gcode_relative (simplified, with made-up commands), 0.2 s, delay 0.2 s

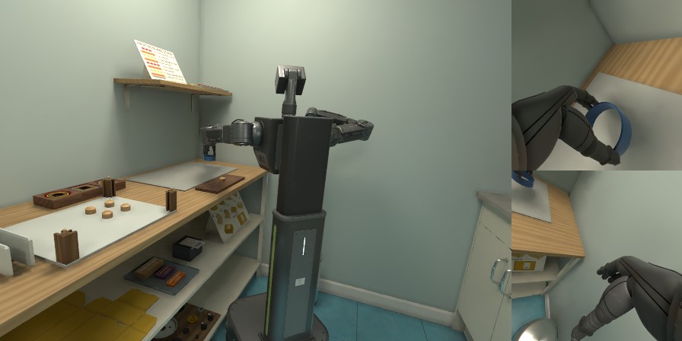R 406 -289 225, 0 0 -100, 100 0 0, 81, tips 13 -10 103, 18 89 104, 3 90 105, -11 90 102, -24 88 86. L 731 178 94, 1 0 -100, -90 -44 -1, 74, tips 13 5 104, 20 -81 105, 5 -82 105, -9 -34 48, -18 -35 43. Base. Camera -1023 626 406, 89 -40 -22, -40 -92 6

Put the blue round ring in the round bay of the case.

T1 G91 G1 X-1.7 Y1.7 Z1.1 A-0.1 B-0.1 C0.0 S80.6
T2 G91 G1 X-1.2 Y1.6 Z0.9 A0.0 B0.0 C0.0 S58.7
M100 (base) -29.0 28.0 0.0
